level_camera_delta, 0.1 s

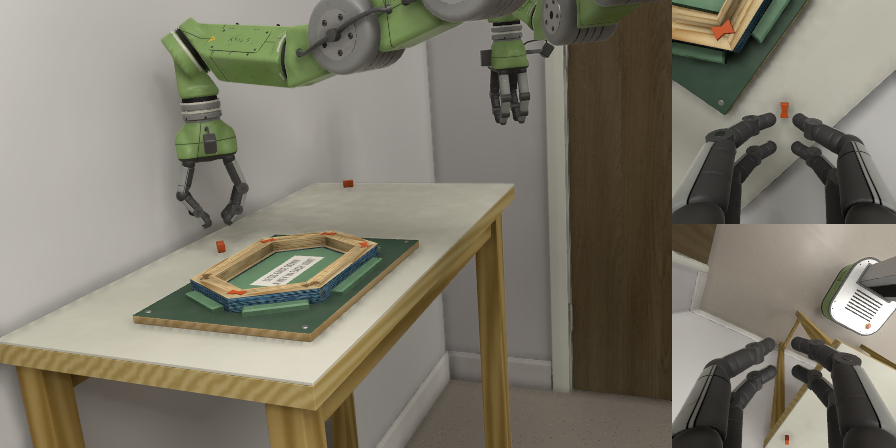R 331 215 1541, 0 100 0, 5 0 -100, 17, tips 18 -17 147, 18 16 147, -18 16 146, -18 -17 147. L -213 272 1155, 0 100 0, -97 0 -23, 17, tips 19 17 147, 18 -17 147, -18 -16 147, -18 17 147. Base. Camera 326, -2 25 97, 100 9 0

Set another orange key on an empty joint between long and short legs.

R500500500500500500500t500500500i500500500m500501501r500500500 L499503501500500500501t500500500i500500500m500500499r500500500 B500500500
